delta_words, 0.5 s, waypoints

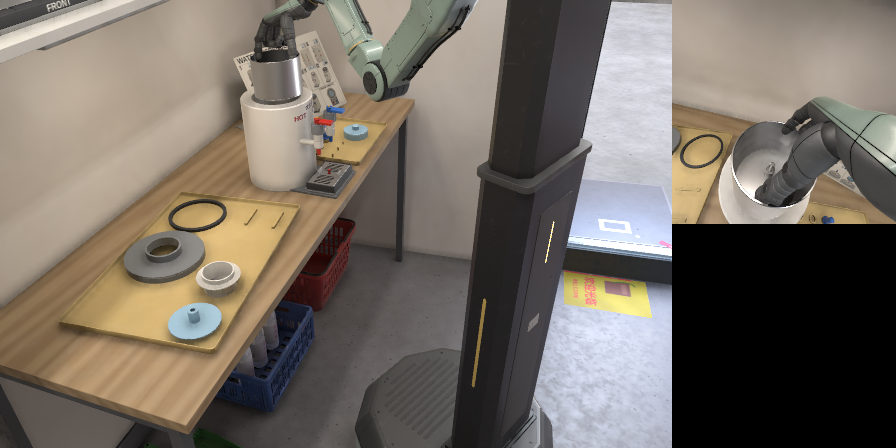R -192 508 1638, -19 93 -31, -85 0 52, 70, tips 25 -9 148, 26 107 151, 8 52 90, -13 48 80. Base. Camera 1683, -2 55 83, 100 4 0

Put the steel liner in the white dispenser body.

R left 7 down 8 away 1 tipaway 2 open 27t501481493i501517497m500500500r500500500
